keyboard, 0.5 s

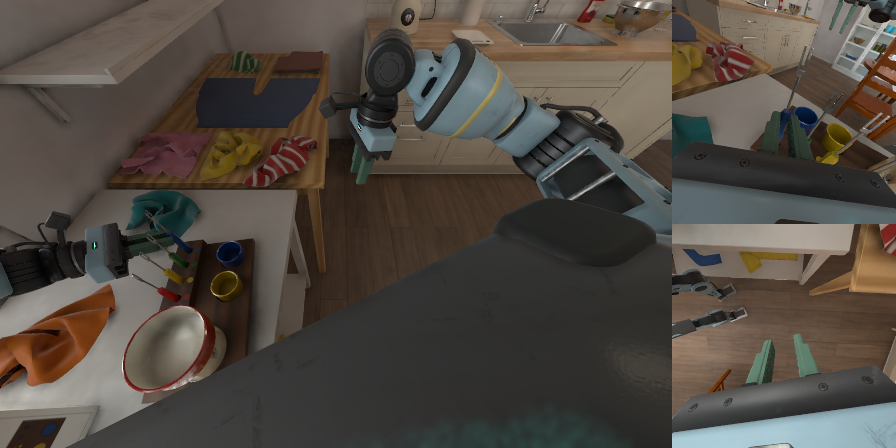R 50 336 379, -14 99 -4, -27 0 96, 28. L -379 425 265, 79 31 52, 56 -2 -83, 12. Base. Head -26 54. Camera 540, 0 81 58, 100 0 0

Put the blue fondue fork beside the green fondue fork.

L> f14 x3
